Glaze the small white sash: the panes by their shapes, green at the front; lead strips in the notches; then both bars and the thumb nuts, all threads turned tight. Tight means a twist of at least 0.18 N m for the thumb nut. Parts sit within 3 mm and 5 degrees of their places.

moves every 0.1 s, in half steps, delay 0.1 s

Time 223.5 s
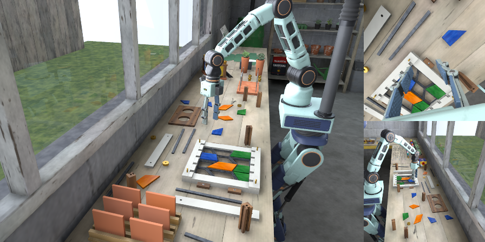C526 R534642554500600499576500565065e603519573

R503498626502532501500
R512498624502532501500
R520498620501532498500
R530498621501532498500
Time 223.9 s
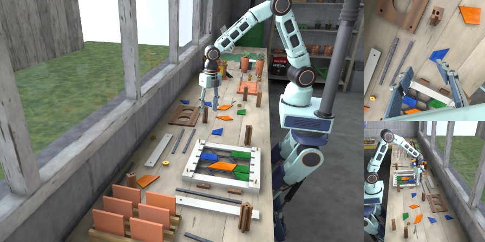C526 R537641581500600499589500545065e607517581

R539498620501532498500
R550498616502532501500
R556500611502532501500
R566500606501530498500
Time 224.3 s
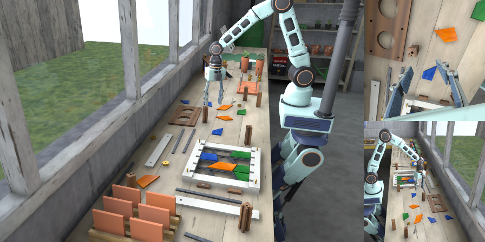C526 R547641607499600499597501522065e613514588

R574502602501530498500
R579504596501530498500
R587504589501528498500
R593506579501528498500
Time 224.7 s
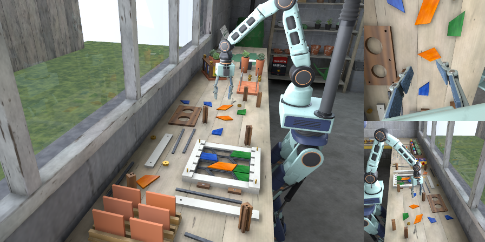C526 R564641628500600499600500500065e619512593

R601508572501528498500
R601522562501524498500
R597544551501522498500
R580566535501516498500
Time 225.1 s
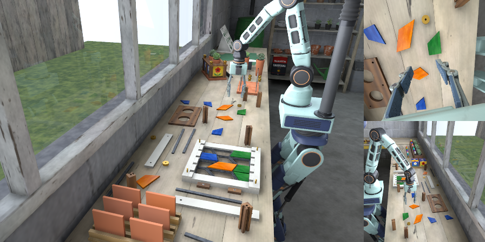C526 R586646641500600499598500481065e624511597

R555580522501510498500e465520549
R530576511501506498500
R510556503
R501532498
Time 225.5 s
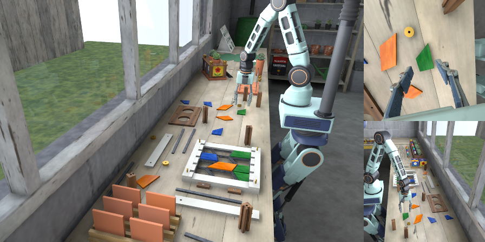C526 R594662644500600500597500476065e617515606

R500512500
hold
hold
R497506500
R499514502
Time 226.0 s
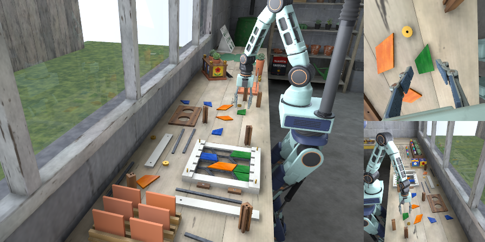C526 R594663644500600500597500476065e615516608

R500522500
R500526500
R500526500
R498522499
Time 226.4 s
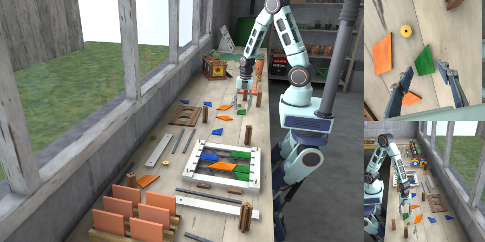C526 R594668644500600500597500476065e612519611

R498514499
R500508500
R502504501
hold
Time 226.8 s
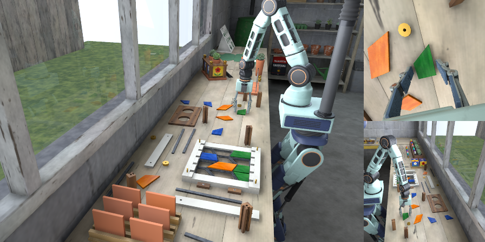C526 R594671644500600500597500476065e611520613

R500500500
hold
R500500500500500500481
hold
hold
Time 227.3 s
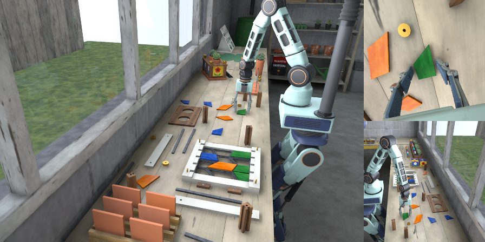C526 R594671644500600500597500476059e611520613

hold
hold
R500492500
R497476500
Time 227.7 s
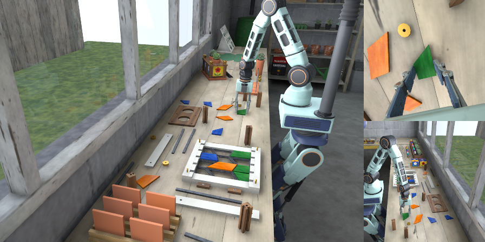C526 R594671644500600500597500476051e611520613

R487440497500498500500
R472408490500496500500
R444402480500490500500
R422416469500484500500
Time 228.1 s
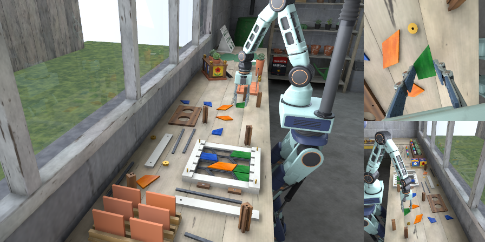C526 R587654642500600500598501480051e619513600

R406432460498478499500
R401444447500474500500
R400460436500472500500
R402476424499470502500
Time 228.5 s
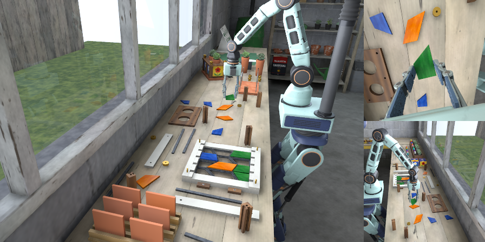C526 R566642631501600501600499498051e619512594

R408486414499468502500
R416490407499468502500
R425494399499466502500
R433496393499466502500
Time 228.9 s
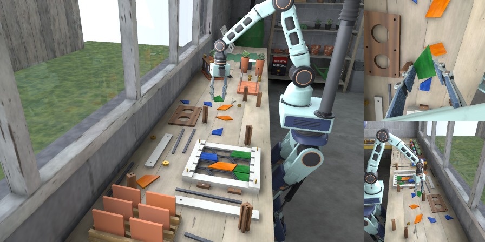C526 R548639612500600500597500523051e613514589

R444498389499466502500
R453500384500464500500
R464500380500464500500
R474500378499466502500
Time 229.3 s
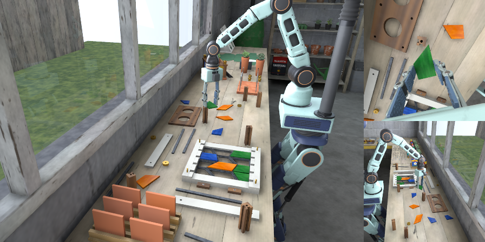C526 R537639586501600501588499547051e607516582

R485502376499464502500
R495502377499464502500
R507502374499464502500
R517502375498464499500
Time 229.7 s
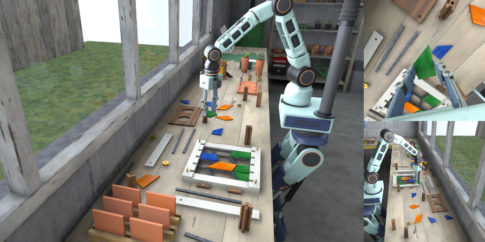C526 R536640559500600501572500569051e606517575

R527502375498466499500
R535504381500466500500
R547502386499466502500
R557502386497468500500
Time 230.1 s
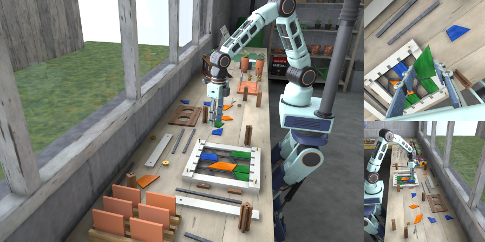C526 R543641533500600501552499585051e606518567

R566502394498470499500
R572508399500472500500
R578524408500474500500
R575544422498478499500
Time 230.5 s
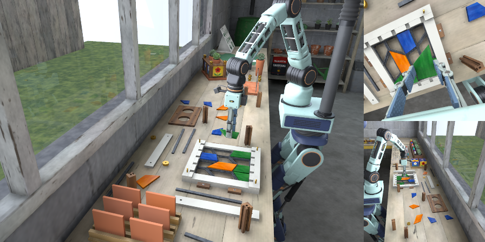C526 R559643511499600501533499595051e609519559

R557566443498486499500
R536578465498492499500
R517568486
R504544495
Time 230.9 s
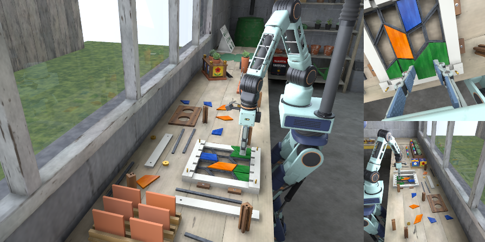C526 R568658503500600501525499597051e605524551

R500520500
R499506502
hold
hold
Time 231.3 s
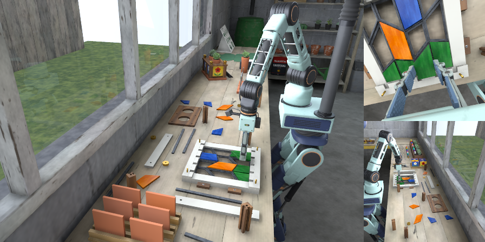C526 R568661503500600500525500597051e604525550

R500508500
R500516500
R500522500
R500524500
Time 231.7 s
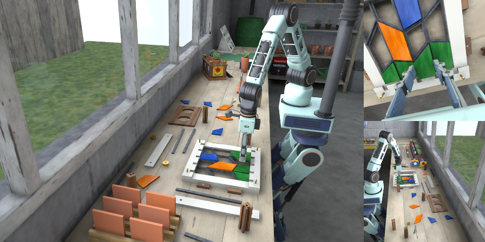C526 R567663503500600500526500597051e603526548

R502520501
R500512500
R500506500
hold
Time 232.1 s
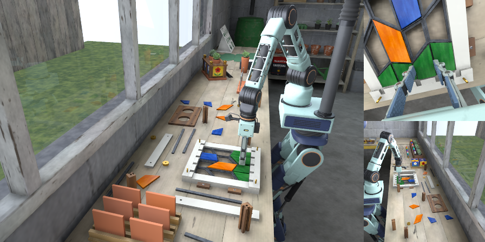C526 R568667503500600500526500597051e601528547

hold
hold
R500500500500500500514
hold
hold
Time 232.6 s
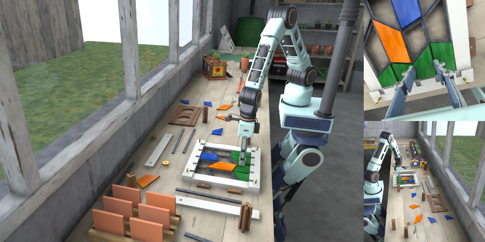C526 R568667503500600500526500597060e601528547

hold
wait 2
R500496500
R500488500
R499462507
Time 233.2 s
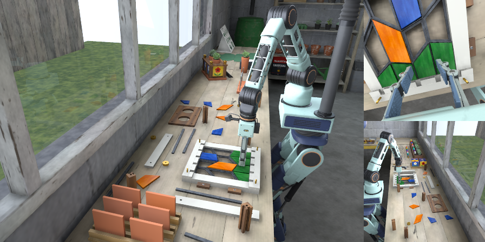C526 R568666503500600500526500597065e602527548

R498426519500504500500
R491406542500510500500
R484412573500516500500
R480436597500524500500
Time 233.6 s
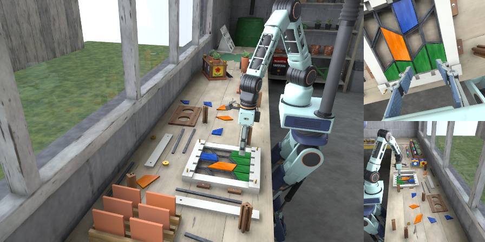C526 R566650509500600500530500595065e611518559

R480460613501530498500
R482482617501536498500
R481494621501540498500
R485500622501542498500
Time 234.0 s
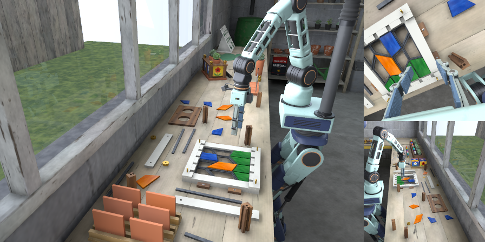C526 R562643533500600499552500585065e618513570

R487500624502546501500
R489500623502548501500
R492500620501548498500
R494502621501548498500
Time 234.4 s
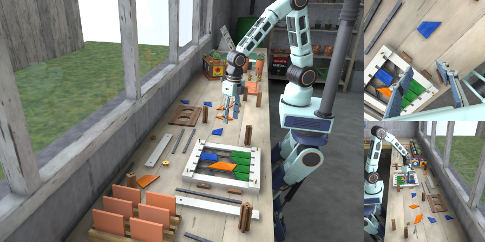C526 R560643560500600499578501563065e621511577

R498500622503550500500
R501500622503550500500
R502500623502552501500
R504500625502552501500
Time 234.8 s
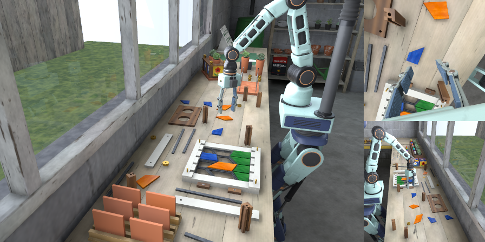C526 R559643587500600499596500529065e622510583

R508500623501550498500
R509500621501548498500
R512500621503548500500
R515500624503548500500
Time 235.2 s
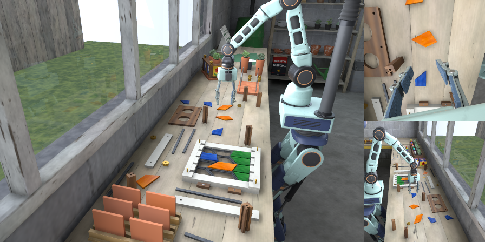C526 R561643614500600499600500492065e619511589

R518500620502544501500
R520502620502540501500
R523504620501538498500
R523518614501534498500
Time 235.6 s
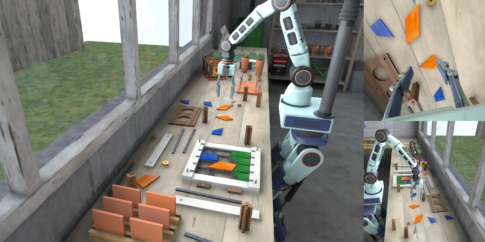C526 R565643640500600499592500460065e613515597

R522544606502528501500
R520566586502520501500
R514578558503514500500e460540558
R506572531e470534546
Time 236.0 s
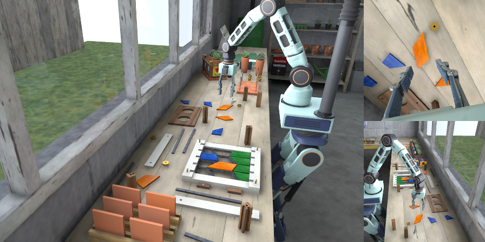C526 R570653661500600499582499443065e604523610

R501554511502502501500e478524526
R499530502
hold
hold
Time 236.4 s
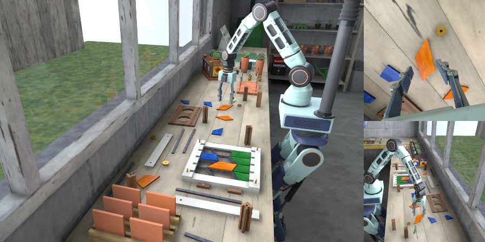C526 R571663664500600500581500441065e600527614

hold
hold
R500506500
R500514500
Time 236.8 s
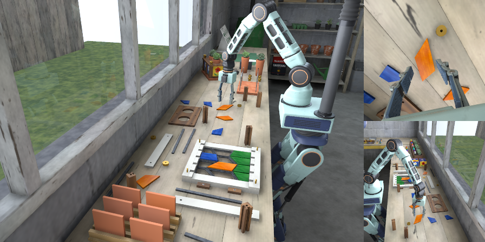C526 R571664664500600500581500441065e600527614

R501522498
R500528497
R501526498
R501522498
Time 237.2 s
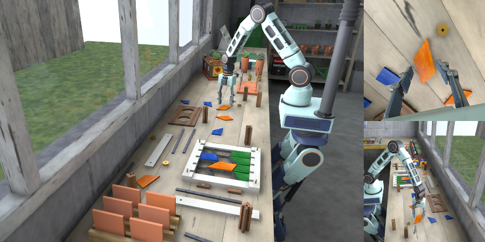C526 R571669663500600500581500441065e598529616

R500514500
R500510500
hold
hold
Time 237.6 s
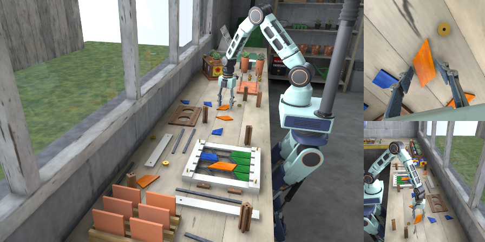C526 R571671663500600500581500441065e597531617

hold
R500500500500500500481
hold
hold
hold
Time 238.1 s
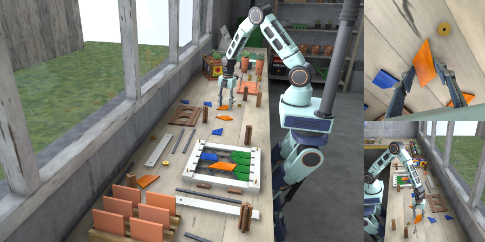C526 R571671663500600500581500441051e597530617

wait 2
R500496500500500500494
R500488500
R498460493
R494424482500498500500
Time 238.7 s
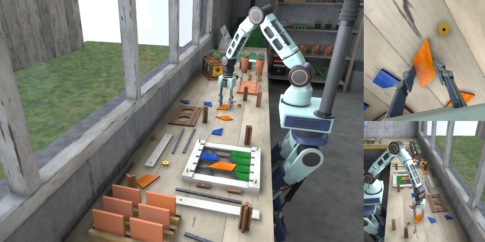C526 R571669663500600500581500441051e599528615

R483404460500492500500
R471408435500484500500
R460424416501478498500
R458440403500474497500
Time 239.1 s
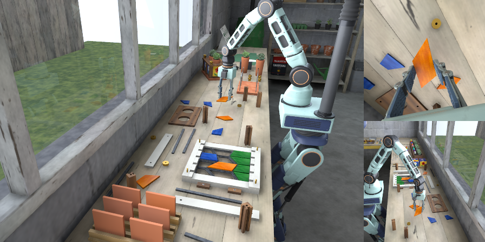C526 R566650652499600500586501448051e608518601

R454452398498472499500
R454466392498468499500
R456478389498466499500
R456486386499466502500
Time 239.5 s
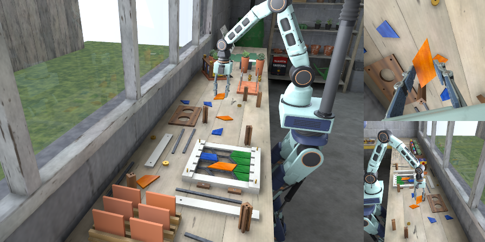C526 R556641630500600501595500469051e613514591

R459492383499464502500
R461498383499464502500
R464500383498462499500
R468500381498462499500
